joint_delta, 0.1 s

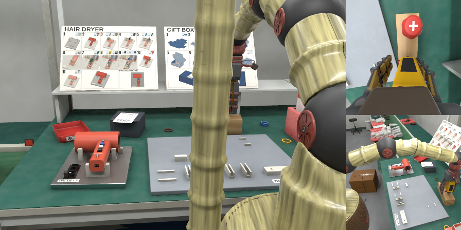R joints -7 52 14 46 1 69 -86, 822 107 120, -3 2 -100, 100 5 -3, 72. Torso joints 316. Base. Camera -377 196 475, 94 11 -32, 12 -99 1

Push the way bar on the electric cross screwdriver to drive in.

R499500499500497505503500 B500500500
